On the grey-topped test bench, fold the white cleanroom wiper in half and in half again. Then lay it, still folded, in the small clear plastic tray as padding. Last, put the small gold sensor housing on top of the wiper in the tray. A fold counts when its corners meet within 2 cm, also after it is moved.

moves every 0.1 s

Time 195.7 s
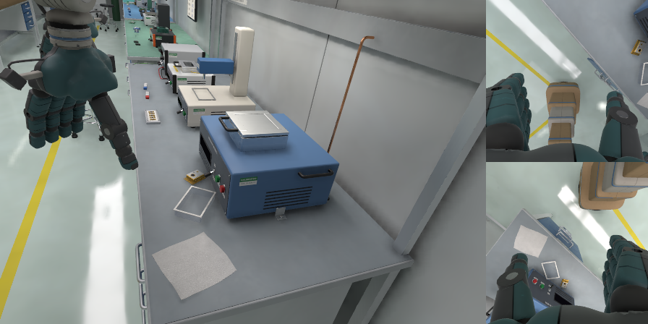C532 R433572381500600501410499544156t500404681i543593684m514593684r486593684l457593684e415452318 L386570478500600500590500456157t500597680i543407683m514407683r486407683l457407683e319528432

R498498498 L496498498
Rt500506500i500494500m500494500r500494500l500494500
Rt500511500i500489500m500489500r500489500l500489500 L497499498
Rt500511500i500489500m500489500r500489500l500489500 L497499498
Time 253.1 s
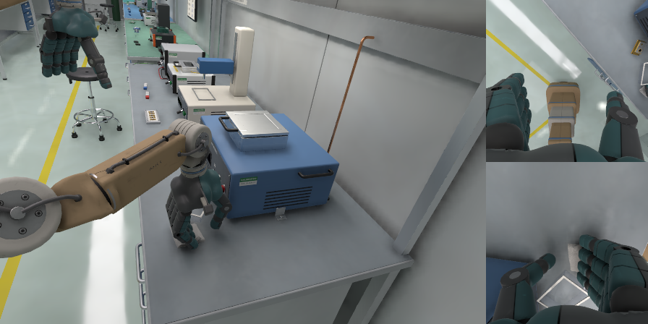C532 R487638398513599505408514464045t500463680i543534684m514534684r486534684l457534684e428574327 L386570478500600500590500456157t500597680i543407683m514407683r486407683l457407683e319528432

R486500494
R479500492500501499500
R477500490500501499500 L496498497
R476501490500501500500m500501500r500501500
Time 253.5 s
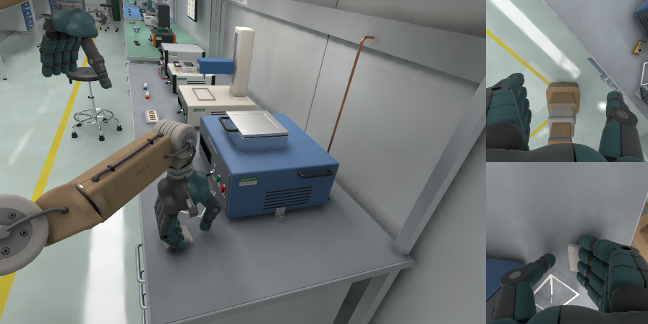C532 R479638395514599505407514465045t500463680i543534683m514534683r486534683l457534683e426577321 L386570478500600500590500456157t500597680i543407683m514407683r486407683l457407683e319528432

R476501490
R477501491500501501500
R479501491500502500500
R480501491
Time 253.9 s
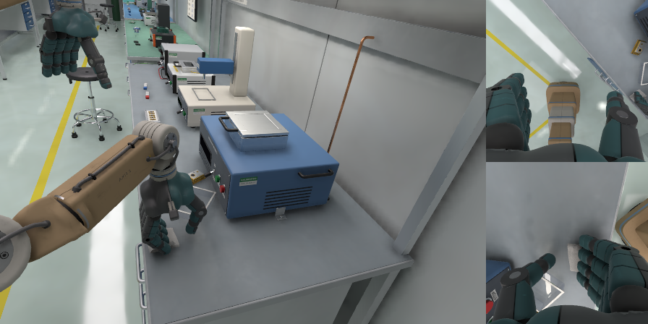C532 R471638392514599505407515467045t500463680i543533683m514533683r486533683l457533683e423580315 L386570478500600500590500456157t500597680i543407683m514407683r486407683l457407683e319528432

R481501492m500502500r500502500
R482501492500501501500
R483501493
R486501494
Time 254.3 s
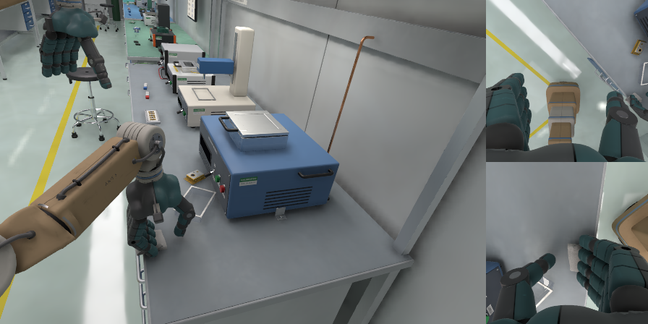C532 R464638389513599505406514468045t500463680i543534683m514534683r486534683l457534683e421582310 L386570478500600500590500456157t500597680i543407683m514407683r486407683l457407683e319528432

hold
Rm500503501r500503501
hold
hold
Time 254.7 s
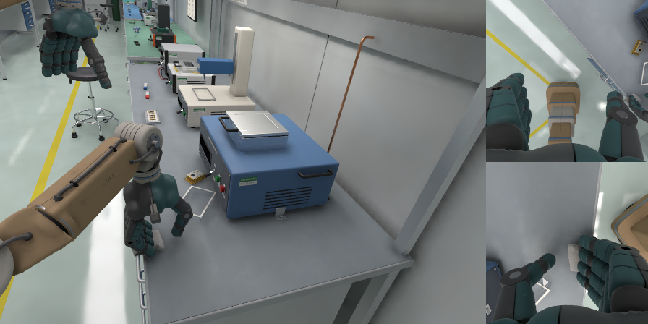C532 R463638389513599505406514468045t500463680i543534683m514534683r486534683l457534683e420582310 L386570478500600500590500456157t500597680i543407683m514407683r486407683l457407683e319528432

R495490500500501499500
R491482500501501497500
R483483497504500487500m500501500r500501500
R476490493507499479500m500499500r500499500
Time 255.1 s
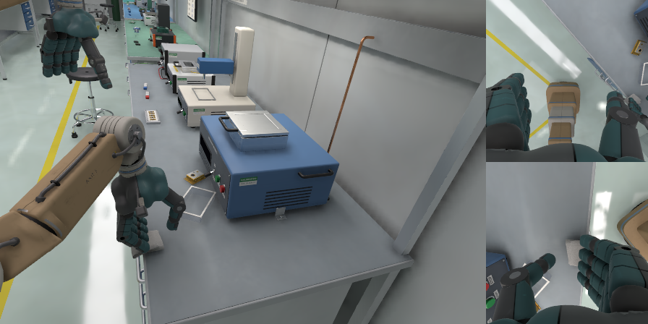C532 R459633388525597508409526469046t500463680i543535684m514535684r486535684l457535684e419583306 L386570478500600500590500456157t500597680i543407683m514407683r486407683l457407683e319528432

R474494492507499478500
R478495493506500481500
R481496495506500483500
R481498494506500482500
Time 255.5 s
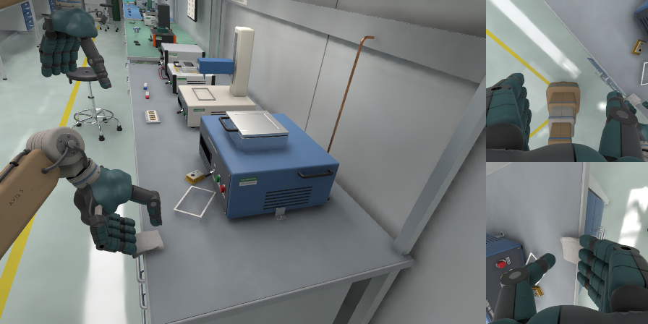C532 R450631386550585518420553472046t500463680i543535684m514535684r486535684l457535684e399595297 L386570478500600500590500456157t500597680i543407683m514407683r486407683l457407683e319528432

R479504493507500479500
R478509492508501476500
R481519492508501476500
R485529493507500478500
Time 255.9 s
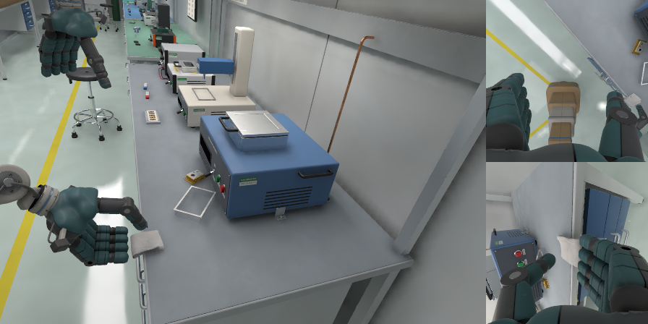C532 R443637383575562525441579481046t500463680i543534684m514534684r486534684l457534684e358605294 L385570477500600500590500456157t500597680i543407683m514407683r486407683l457407683e319528432

R494530498505499483500
R505522503503499488500
R514511505502500493500
R517502506502500496500
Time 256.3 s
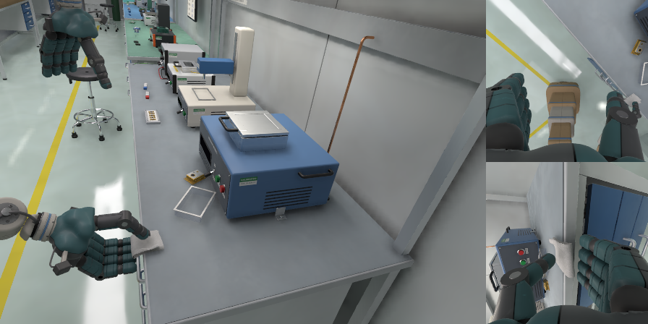C532 R447645384583548528455588485046t500463680i543534684m514534684r486534684l457534684e347605295 L386570477500600500590500456157t500597680i543407683m514407683r486407683l457407683e320527432

R511494504
R502488501
R498485499499500501500
R499485499499500503500
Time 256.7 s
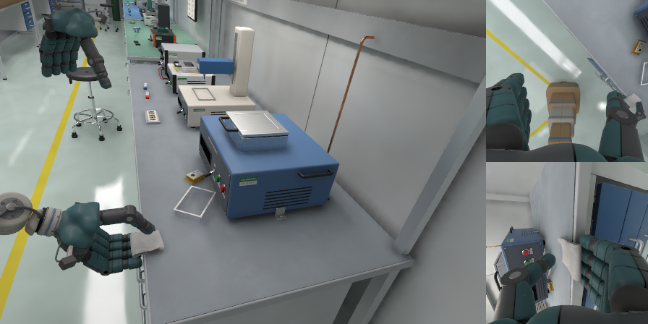C532 R449641385583548528455588485046t500463680i543534684m514534684r486534684l457534684e351605295 L385570477500600500590500456157t500597680i543407683m514407683r486407683l457407683e320528432

R500489500499500503500
hold
hold
R499498500
hold
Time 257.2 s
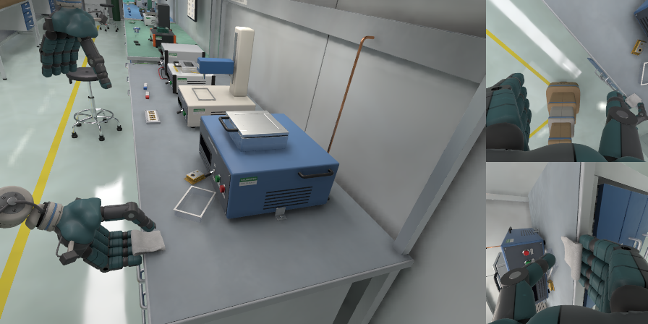C532 R449639385582550528453587484046t500463680i543534684m514534684r486534684l457534684e353605294 L386570478500600500590500456157t500597680i543407683m514407683r486407683l457407683e320528432

hold
Rt500504500i500496500m500496500r500496500l500496500
R498499499t500505500i500495500m500495500r500495500l500495500
Rt500505500i500495500m500495500r500495500l500495500
R497499499500500501500t500505500i500495500m500495500r500495500l500495500
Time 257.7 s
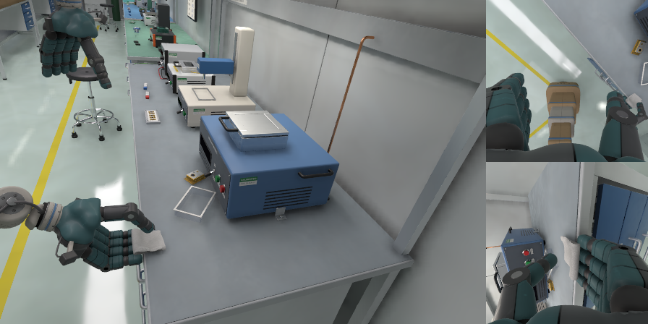C532 R449639385582550528453587484037t500467680i543530684m514530684r486530684l457530684e353605294 L386570478500600500590500456157t500597680i543407683m514407683r486407683l457407683e320528432

R497499499t500505500i500495500m500495500r500495500l500495500
Rt500505500i500495500m500495500r500495500l500495500
R498500499t500505500i500495500m500495500r500495500l500495500
Rt500505500i500495500m500495500r500495500l500495500
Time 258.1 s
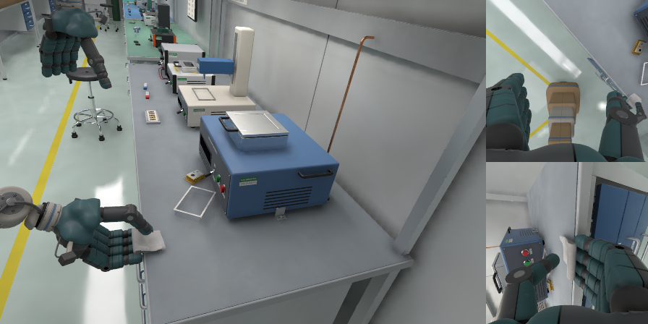C532 R449640385582551528452586484026t500472680i543524684m514524684r486524684l457524684e352605294 L386570477500600500590500456157t500597680i543407683m514407683r486407683l457407683e320528432

R497499499t500505500i500495500m500495500r500495500l500495500
R497498499499500501500t500505500i500495500m500495500r500495500l500499500
R498499500t500505500i500495500m500495500r500495500
R498499500t500505500i500495500m500495500r500495500l500502500
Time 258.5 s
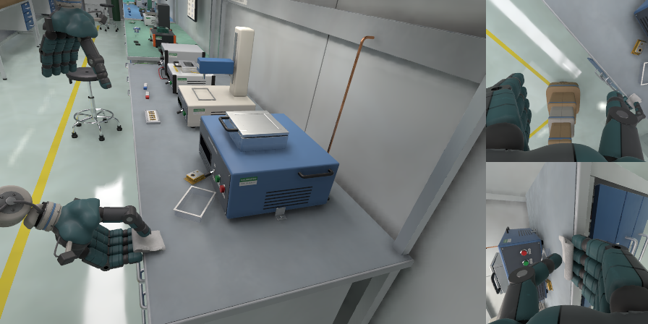C532 R448640385581552527451585483017t500477680i543519684m514519684r486519684l457519684e352605294 L385570477500600500590500456157t500597680i543407683m514407683r486407683l457407683e320528432

R498499499t500505500i500495500m500495500r500495500
R498499499t500505500i500495500m500495500r500495500
R498499499t500505500i500495500m500495500r500495500
R497499499500500501500t500505500i500495500m500495500r500495500
